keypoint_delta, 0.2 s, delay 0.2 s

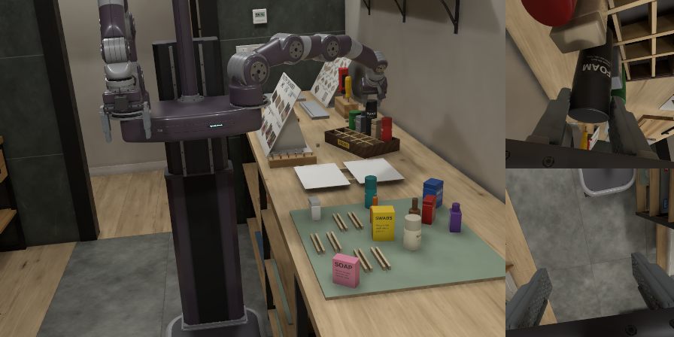R -360 389 1390, 0 100 0, 99 0 11, 94. L 445 524 2129, 4 82 58, -100 0 7, 45. Base. Camera 705, -2 34 94, 100 7 0

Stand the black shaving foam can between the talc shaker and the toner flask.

R500500500 L499534500508501499496500499 B500500500
